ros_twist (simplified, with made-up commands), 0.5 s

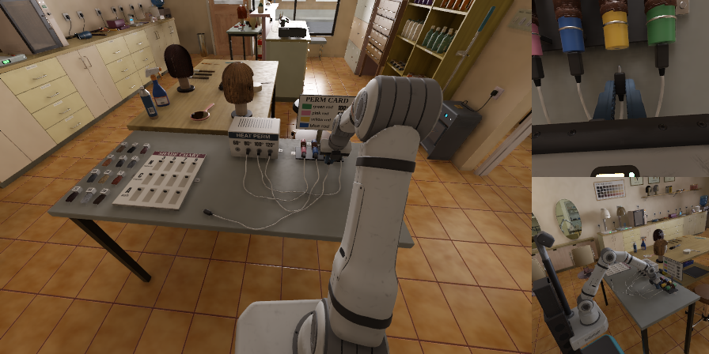R 674 -146 55, 33 -5 -94, -14 -99 1, 13. Base. Camera 6 147 609, 72 -2 -69, -3 -100 0

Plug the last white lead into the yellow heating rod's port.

twist: {linear: {x: 0.011, y: 0.000, z: -0.004}, angular: {x: 0.00, y: 0.00, z: 0.00}}
gripper: {position: 0.000}
cmd_vel: {linear: {x: 0.000, y: 0.000}, angular: {z: 0.000}}
